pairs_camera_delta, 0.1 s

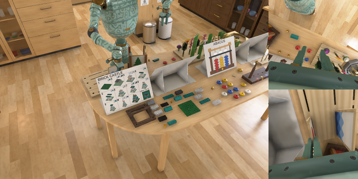R -127 -144 1683, 3 72 69, -48 -60 65, 4. L 294 -640 1936, 2 72 69, 80 -42 42, 40. Base. Camera 1209, -2 -72 -69

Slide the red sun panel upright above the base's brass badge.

R: position x=+0 y=-21 z=-21 rotation rx=-0.1 ry=+0.0 rz=+0.0 grip=-4 | L: position x=+0 y=+0 z=+0 | base forward=+0 left=+0 turn_left=+0.0
